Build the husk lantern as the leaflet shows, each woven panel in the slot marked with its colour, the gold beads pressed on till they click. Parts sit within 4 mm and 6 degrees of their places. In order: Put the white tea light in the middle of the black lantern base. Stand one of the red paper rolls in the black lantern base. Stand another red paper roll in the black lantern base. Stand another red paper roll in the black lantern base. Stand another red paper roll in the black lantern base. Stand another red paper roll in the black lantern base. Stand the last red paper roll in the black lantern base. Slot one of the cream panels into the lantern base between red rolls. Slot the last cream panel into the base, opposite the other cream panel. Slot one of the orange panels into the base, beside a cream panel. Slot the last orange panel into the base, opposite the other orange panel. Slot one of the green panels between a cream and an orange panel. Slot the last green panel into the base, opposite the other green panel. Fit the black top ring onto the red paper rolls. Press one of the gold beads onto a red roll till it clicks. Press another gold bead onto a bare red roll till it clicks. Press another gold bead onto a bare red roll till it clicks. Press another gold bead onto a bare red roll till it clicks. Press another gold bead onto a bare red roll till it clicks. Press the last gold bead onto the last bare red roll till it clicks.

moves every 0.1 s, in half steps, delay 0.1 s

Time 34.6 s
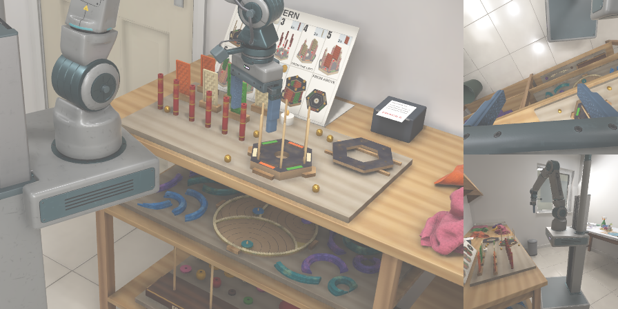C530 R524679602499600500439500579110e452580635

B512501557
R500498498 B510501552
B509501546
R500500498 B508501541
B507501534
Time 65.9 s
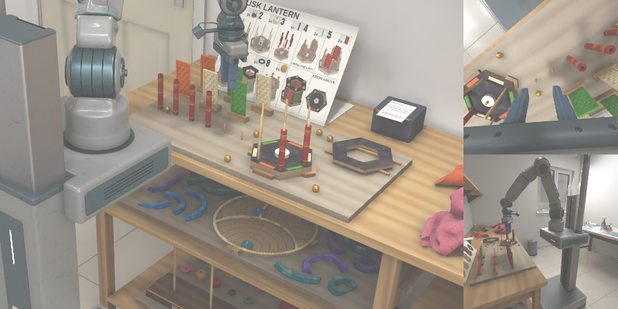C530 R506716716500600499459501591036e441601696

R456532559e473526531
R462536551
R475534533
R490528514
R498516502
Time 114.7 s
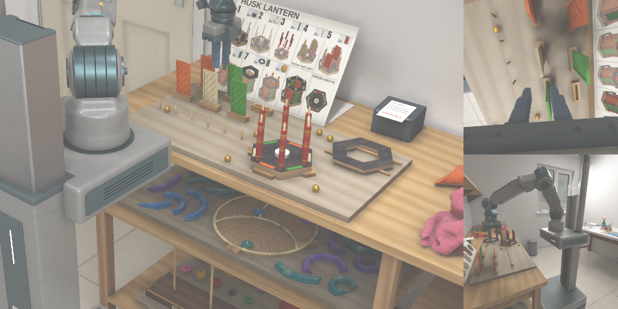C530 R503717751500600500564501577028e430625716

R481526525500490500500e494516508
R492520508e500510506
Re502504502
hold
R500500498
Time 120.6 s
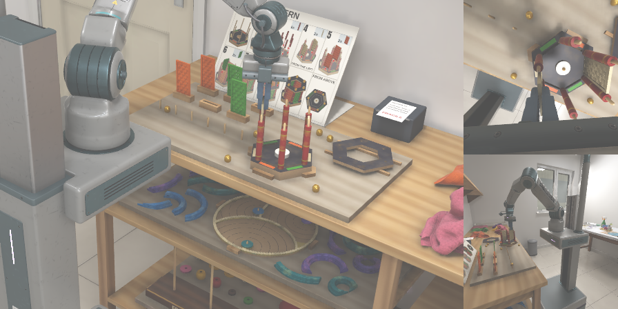C530 R532719683499600499599500490004e460620710

R498516500
hold
R500500500
hold
hold
R500502500
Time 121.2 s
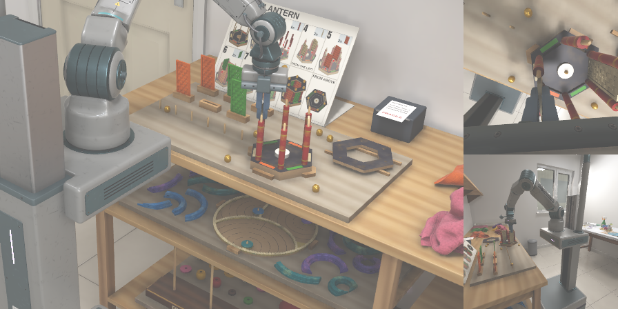C530 R532722683500600499599500490004e461621711

R500506500
R500510500
R502510500
R500508500
R500510500
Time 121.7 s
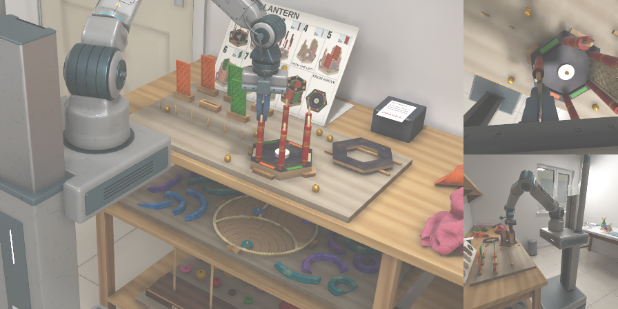C530 R532724683500600499599500490004e461622711

R500514500
R500510500
R498508500
R498506500
hold
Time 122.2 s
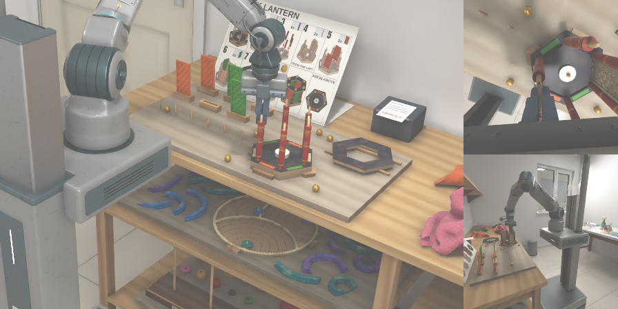C530 R532727683500600499599500490004e462623711

hold
R500502498500500500524
hold
R500500500
hold
R500498500
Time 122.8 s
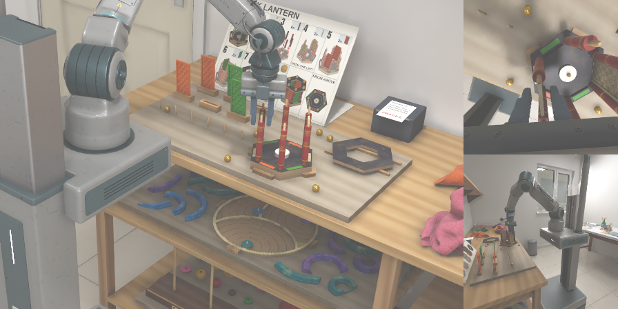C530 R532727683500600499599500490028e462623711

R500488500
R500474500
R496450504500498500500
R490434512500496500500e464470487
R479434533500488500500e448472492
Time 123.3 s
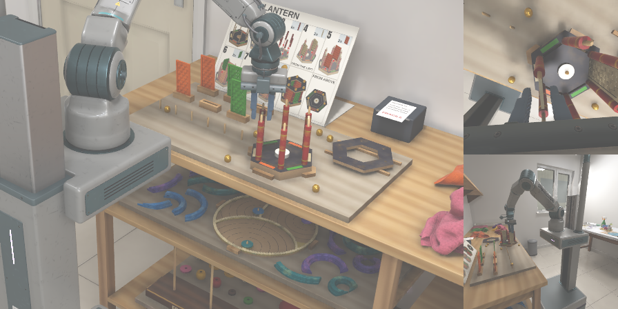C530 R531717684500600499600500491028e457618709

R466448555500480500500e438476494
R454470576500474500500e432484496
R447488586500472502500e434492500
R443500590500470502500e438498502
R443504590500468500500e442502504
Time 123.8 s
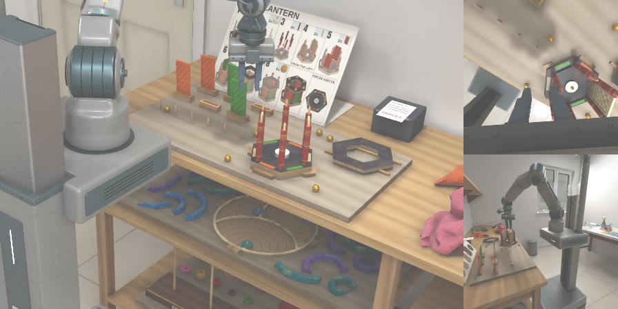C530 R521709701500600499599500512028e440614709

R445506590500468500500
R445508592500470500500
R445508592502470502500
R443506590502468502500e460510503
R445506588500470500500
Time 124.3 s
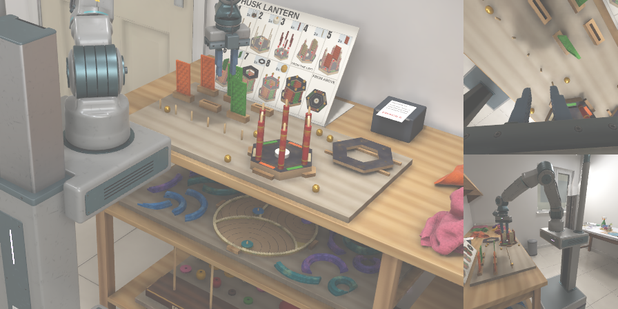C530 R506711726500600500592501540028e427616710

R445510586500470500500
R449510584502472500500
R451508580502472502500
R451510578500472502500e480522511
R452512576500474500500e480528513
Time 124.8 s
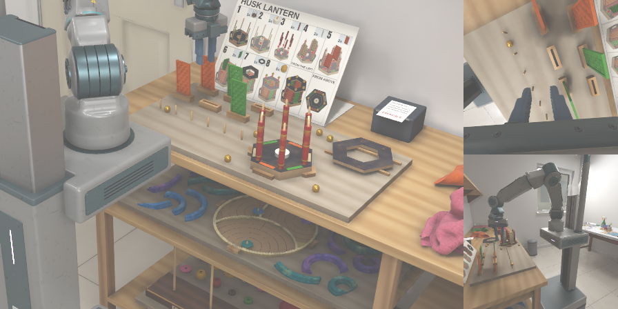C530 R492713749499600499577501563028e420621712

R456514571502476500500e486526512
R458516565502478500500
R462520559500478500500
R468524551500482500500
R481526533502490500500
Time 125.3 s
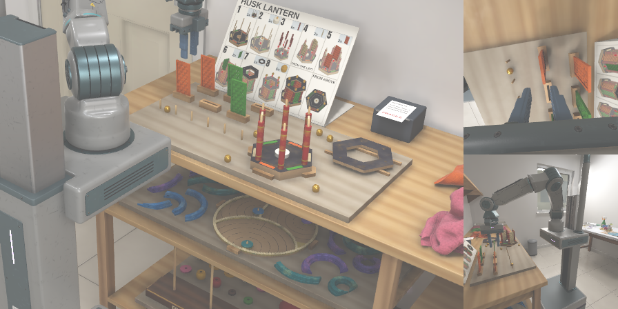C530 R480718767500600499562501579028e417628716

R492522514502496500500
R498514504
hold
hold
hold
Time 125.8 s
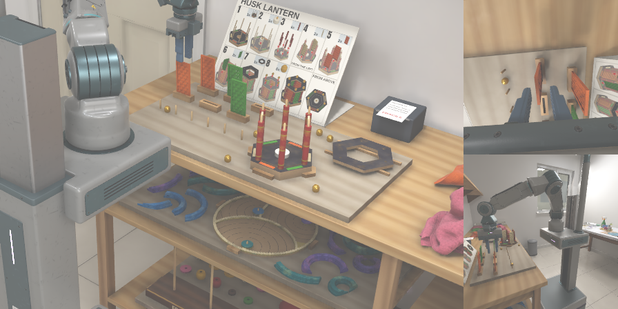C530 R479722770500600500559500581028e418630717

hold
R500506498
R502514498
R502524500
R500528500
R500526500
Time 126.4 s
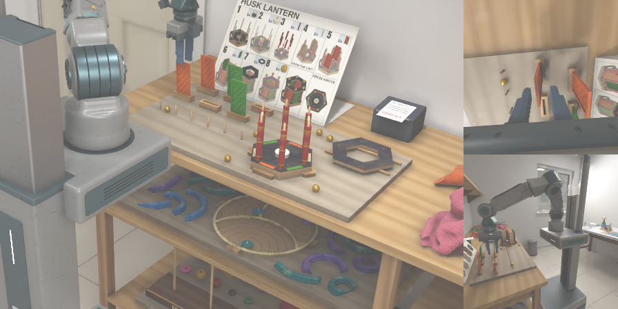C530 R479726770500600500559500581028e418632718

R500520498
R500510500
hold
hold
R500500500500498500472
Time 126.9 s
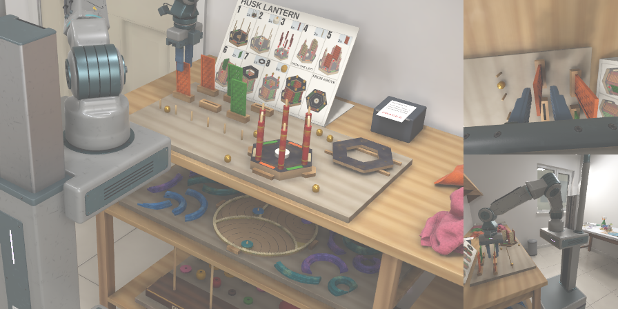C530 R479729770500600500559500581028e418633719

hold
hold
hold
hold
hold
R500486500e496500500
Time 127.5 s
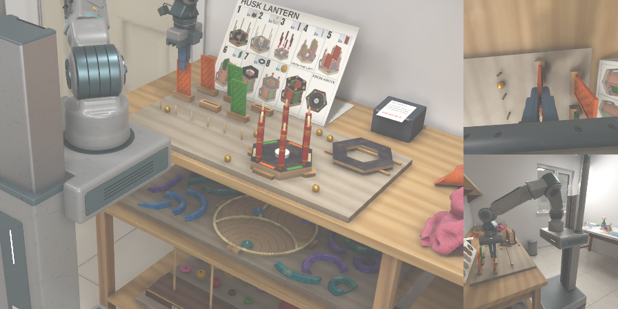C530 R479729770500600500559501581004e418633719

R502472498
R506458492
R511446480
R527442457
R538444437
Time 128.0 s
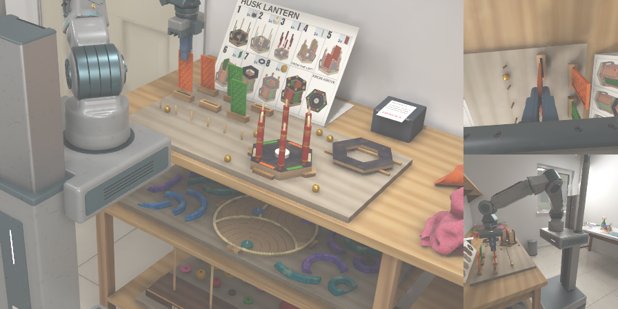C530 R482718766500600500559500581004e418625715

R547450422e513454472
R551454416e515456473
R551460414e519458473
R553462412498502500500
R553466412
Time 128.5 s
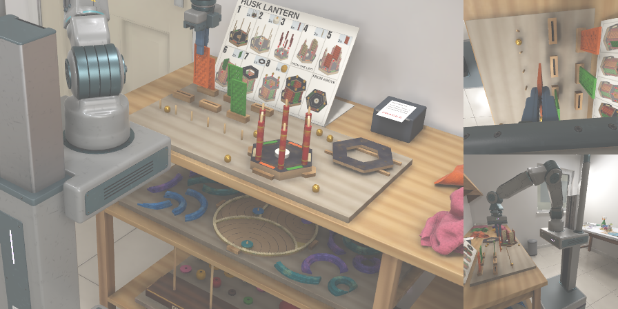C530 R496705741499600500559500581004e423613707

R553466412
R553468412e529468473
R553470412e531472475
R553472414e533472475
R553472414e537474475
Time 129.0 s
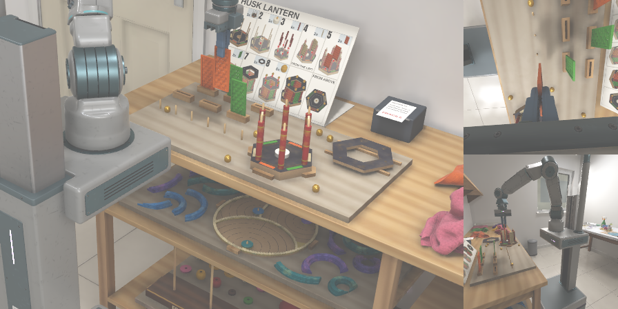C530 R510696717499600500559501581004e431603699

R551472414e537476475
R549474416e537478477
R549478418e539482479
R549478420e539484479
R547480422e539488479
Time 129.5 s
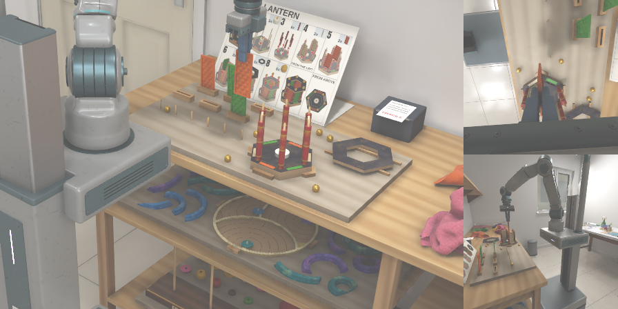C530 R522690697499600500559501581004e442597692

R544482427e539490481
R544486429
R544488431
R542494433
R536502437
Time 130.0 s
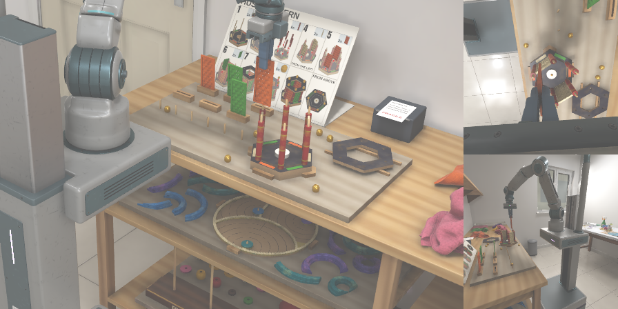C530 R534687677499600500559501581004e453595686

R528516451
R521528465
R511532482
R504528494
R500516500
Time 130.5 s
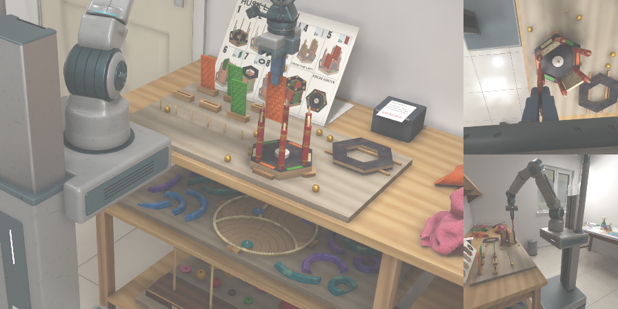C530 R538693669499600500559501581004e461597686

hold
hold
hold
R500508502e500508510
R500518502
R500534500
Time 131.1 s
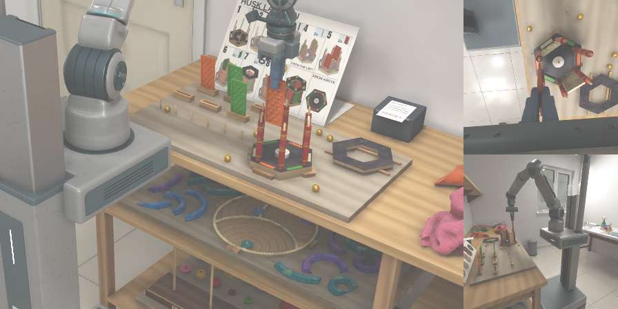C530 R538696670499600500559501581004e462598688

R500546500
R498562500
R500574500
R500578500
R500572500e533532521
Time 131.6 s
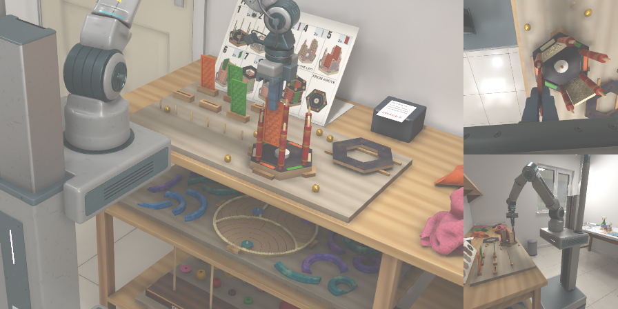C530 R538715670499600500559501581004e470604691

R500554500
R498534500
R498516498
hold
hold
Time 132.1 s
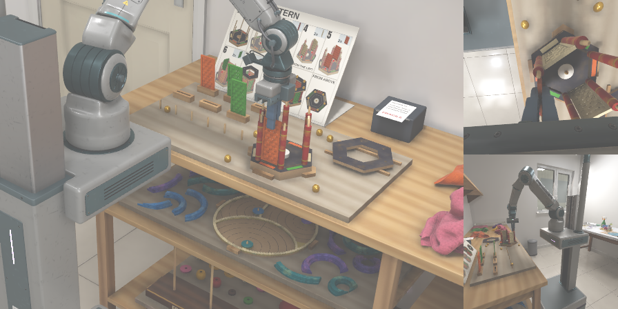C530 R538722669499600500559501581004e474608693

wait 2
R502500500
R502504502
R500508502
R500508500
R500508498
R500510498
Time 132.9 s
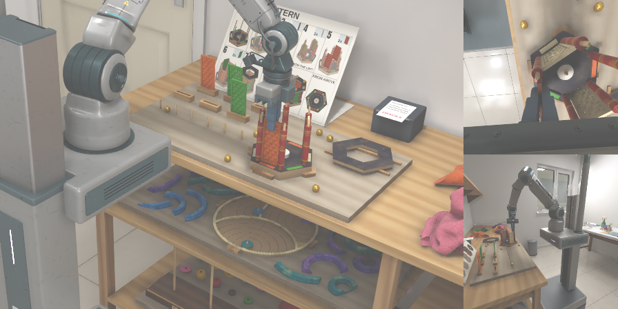C530 R538723670499600500559501581004e475609694

R500510500
R500508500
R500508498
R498508498
R498508500
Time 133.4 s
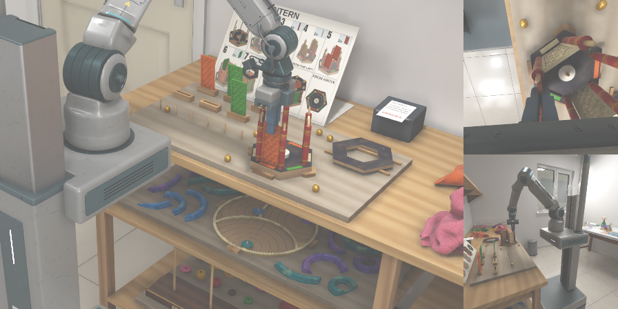C530 R538726669499600500559501581004e476610694

hold
hold
hold
R500500498500500500524
hold
hold
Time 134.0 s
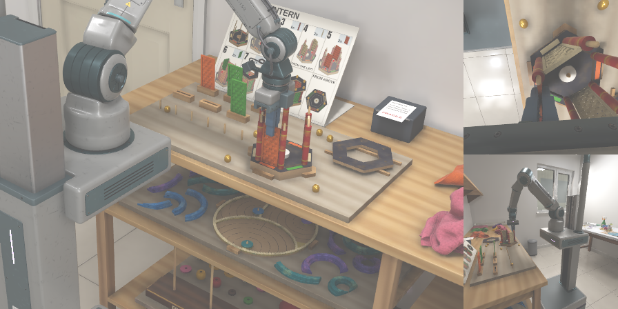C530 R538727669499600500559500581018e476610694

hold
R500492502
R500480500
R498460504
R496438512
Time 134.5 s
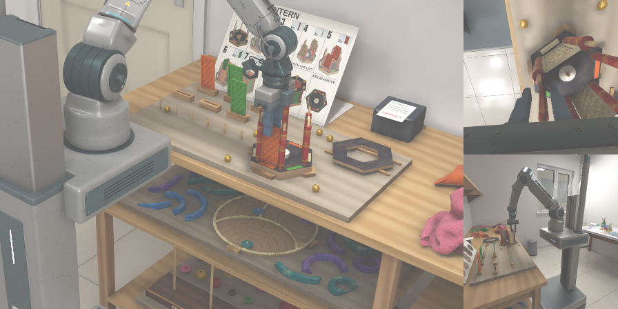C530 R538724669499600500559500581028e474608693

R489432532
R476442559e436482510
R467462583e433494522
R461482599
R461494603
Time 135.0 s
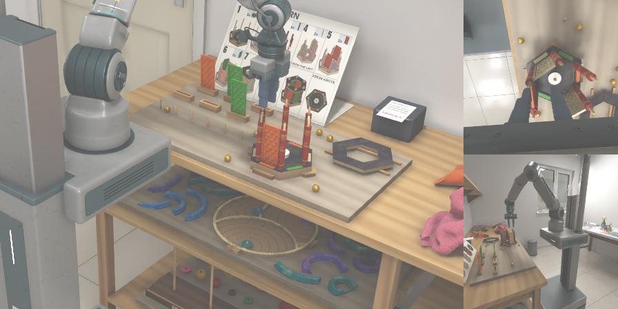C530 R533709684500600500559500581028e458604696

R461502603
R461506603
R461508603e457524533
R461508603
R459508603
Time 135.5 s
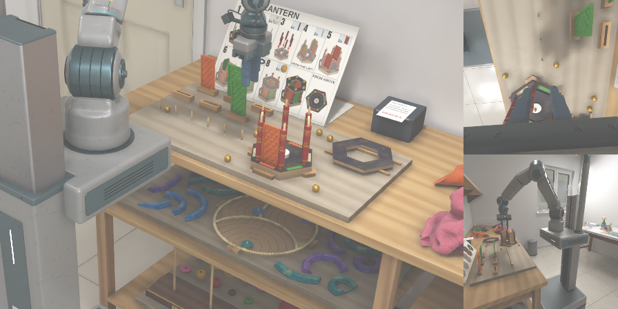C530 R521710715500600499559501581028e446609704

R459506603
R461504601
R463506599e473534527
R463508597e477536529
R465508593e483536527
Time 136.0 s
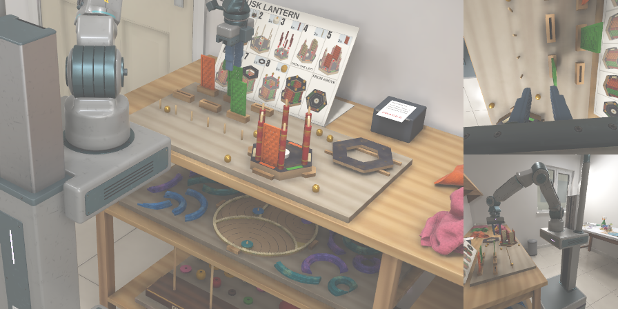C530 R512712740500600499559501581028e438617712

R467508591e487534524
R467510589e491536524
R467510587e493538522
R469512583e497540522
R469514579e501540522
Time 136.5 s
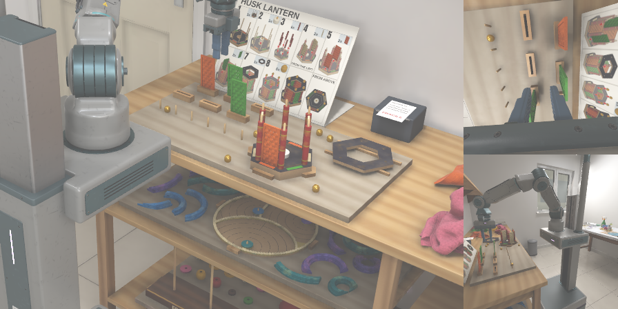C530 R503715764500600499559501581028e435628718

R472518573e503540522
R474522567e507540520
R480524553e507536516
R489524530e504528512
R496518512
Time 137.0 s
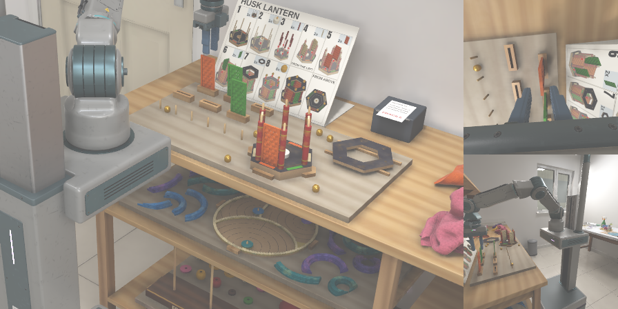C530 R497721782500600499559501581028e436638723

R500508502
hold
hold
hold
R500508500
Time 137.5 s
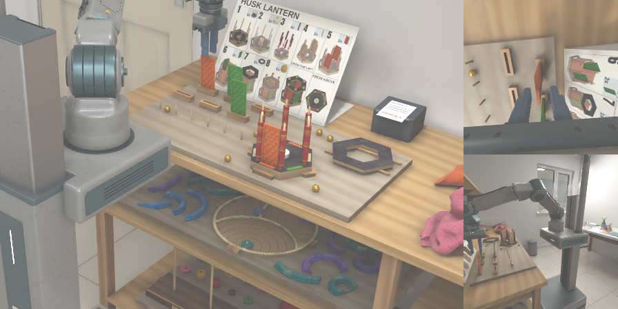C530 R497722782500600499559501581028e437638723

R500516500
R502524498
R502528498
R500526500
R498518502
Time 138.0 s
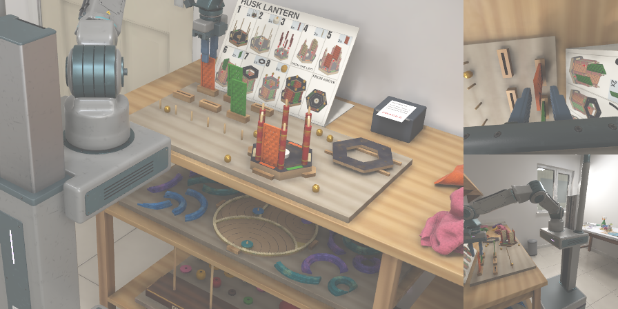C530 R497728782500600499559501581028e437641724

R500510500
hold
hold
R500498500500498500472
hold
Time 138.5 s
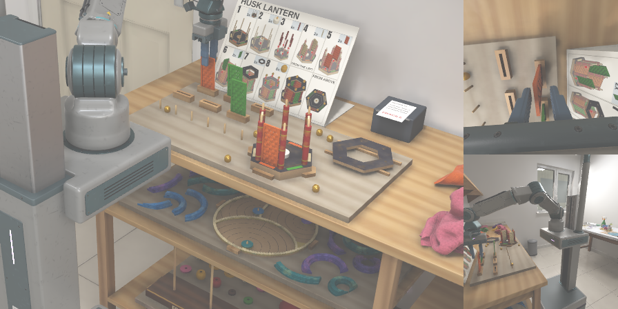C530 R497729782500600499559501581026e437642725

hold
R500500500
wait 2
R500486500
R500468500
R502440498
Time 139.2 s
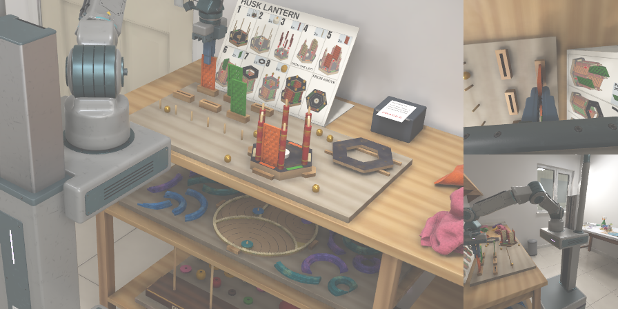C530 R497727782500600499559501581004e437640724

R504416494e495462484
R509402484e497452478
R517398471e501448474
R532408453e507446472
R544424437e509446470
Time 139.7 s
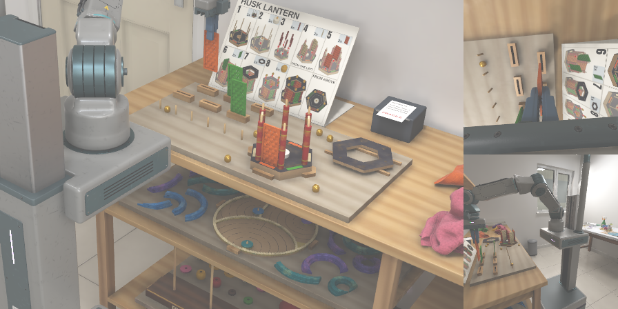C530 R501702776500600500558500581004e437627718

R553448420e513450470
R559468412e517458471
R563480408e521464475
R565484408e525468477
R565488406e529472477
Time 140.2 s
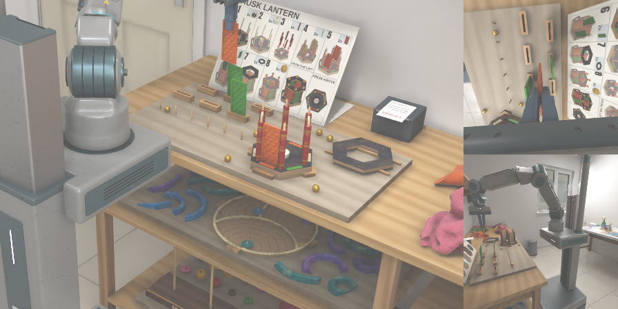C530 R514693755499600500558501581004e442615710

R563488406e531474475
R561488408e533478477
R563486410
R561488412
R559490412
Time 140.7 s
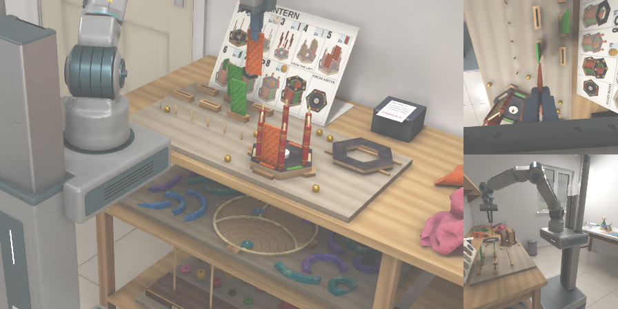C530 R531689730499600500558501581004e451609703

R557492416
R555494418e540496485
R553494422
R550496426
R548500430
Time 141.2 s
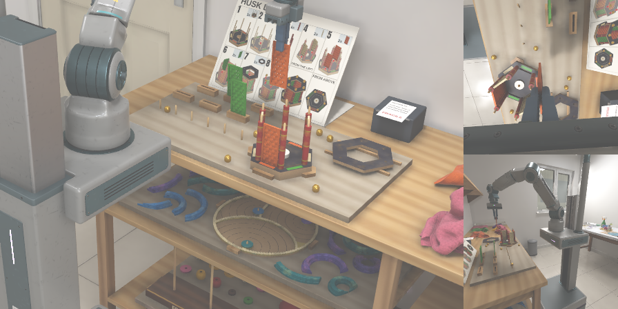C530 R546687708499600500558501581004e463607698

R544506435
R536514447
R527522461
R515528479
R504528494
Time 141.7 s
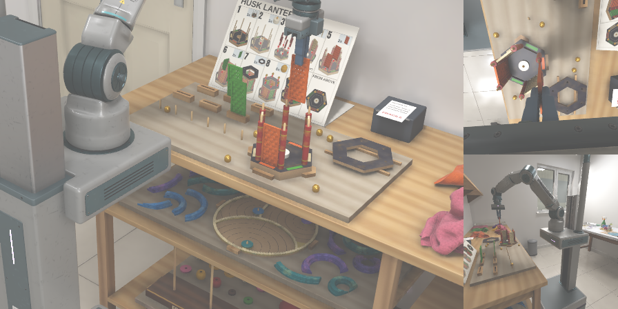C530 R556691694499600500558501581004e472608695

R500518500
Re498506508
hold
hold
R500508498
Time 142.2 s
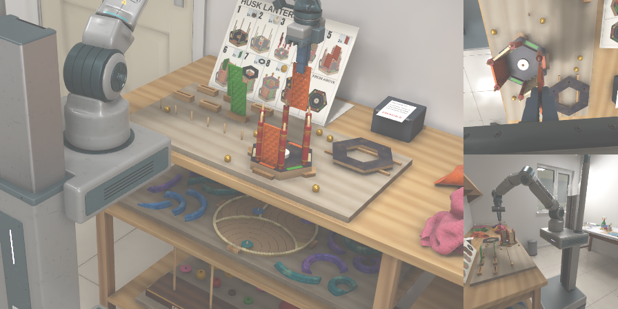C530 R556694693499600500558501581004e472610696

R500518498
R500532500
R500546500
R500564500
R500574500
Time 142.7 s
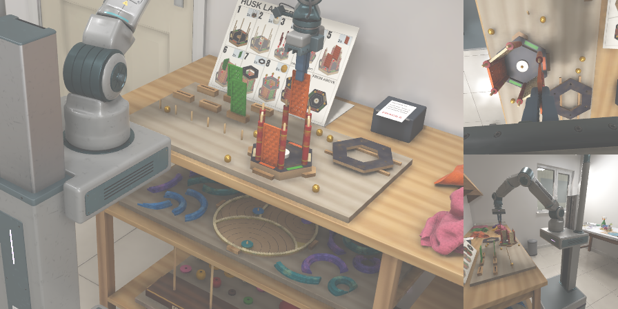C530 R556705693499600500558501581004e475613698

R500576500e519536521
R500572500e519536519
R500556500
R500534500
R500514500
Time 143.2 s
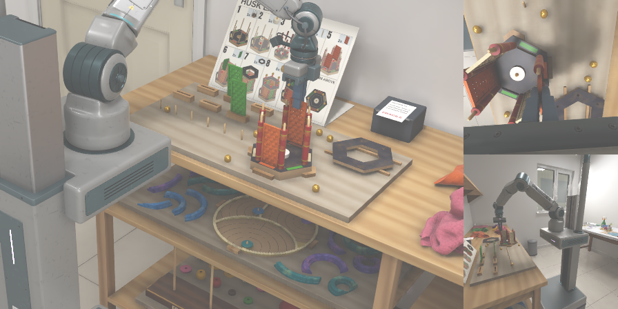C530 R556721693499600500558501581004e479621702

hold
hold
R500500500
R500504500
R500508500
R500508500
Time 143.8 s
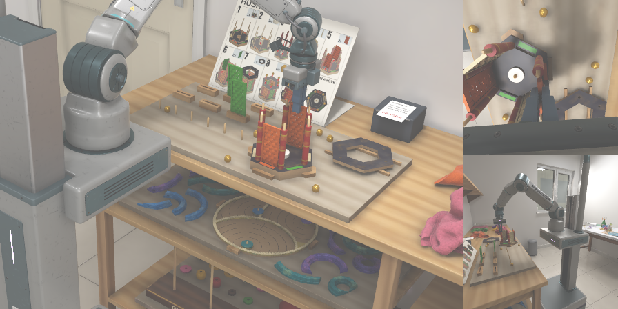C530 R556722693499600500558501581004e480621702

R498508500
R500512500
R500516500
R500520500
R500502500
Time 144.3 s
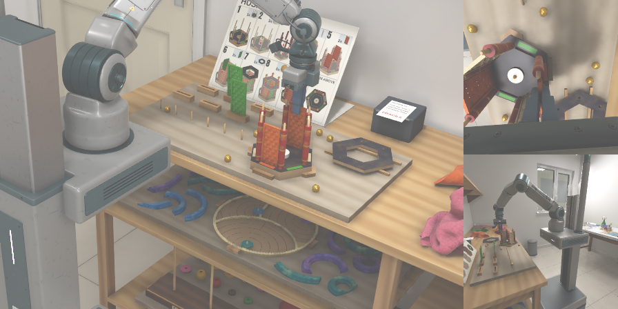C530 R556723693500600500558500581004e480621702

hold
hold
hold
hold
hold
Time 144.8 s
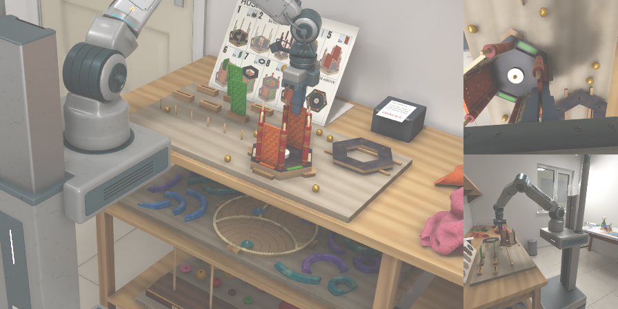C530 R556723693499600500559501581004e480621702

R500496498
R500492500
hold
hold
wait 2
R500502500
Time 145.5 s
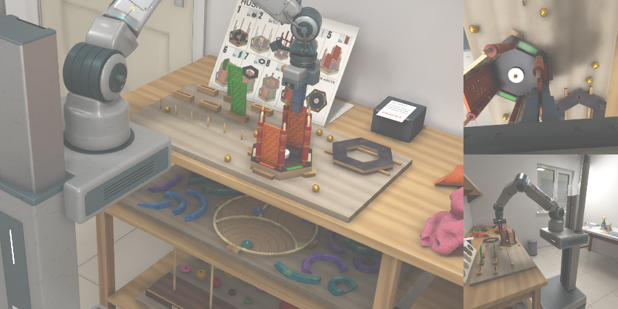C530 R556722693499600500558501581004e479621702

R500506500
R500510500
R500510500
R500512500
R500516500
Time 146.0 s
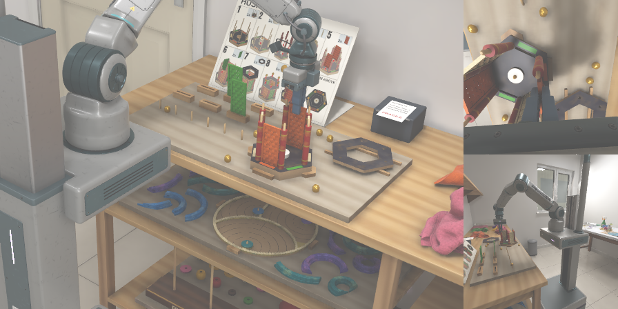C530 R556723693500600500558500581004e480621702

R500520500
R500502500
R502490500
hold
hold
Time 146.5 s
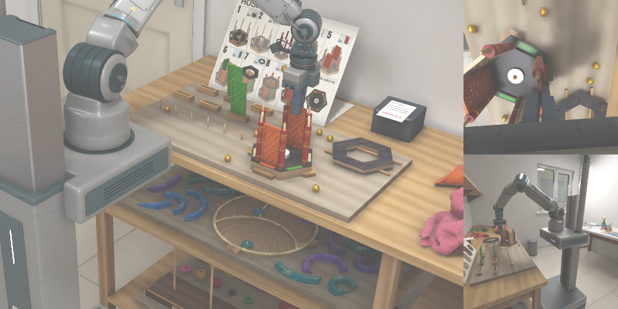C530 R556723693499600500559500581004e480621701

hold
hold
R500494498
R500490500
hold
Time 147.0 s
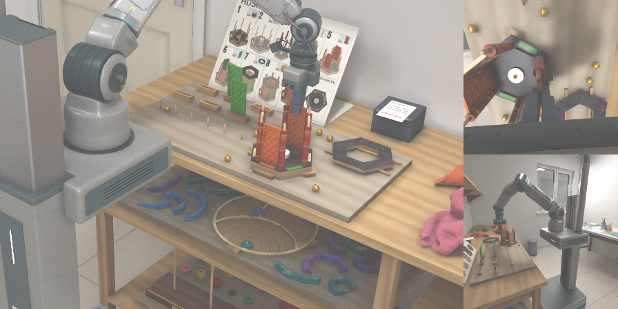C530 R556722693499600500558501581004e480620701

hold
hold
hold
R500504500
R500508500
R500510500
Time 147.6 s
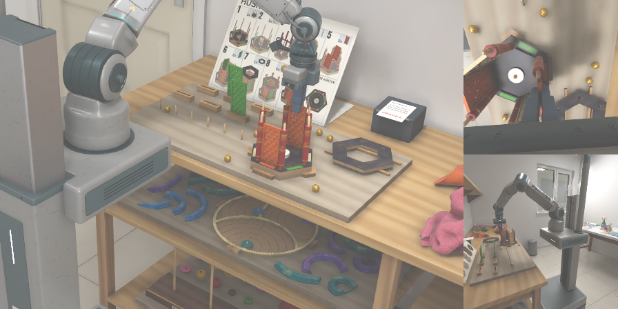C530 R556723693499600500558501581004e480621701

R500510500
R500510500
R500510500
R500508502
R502508502
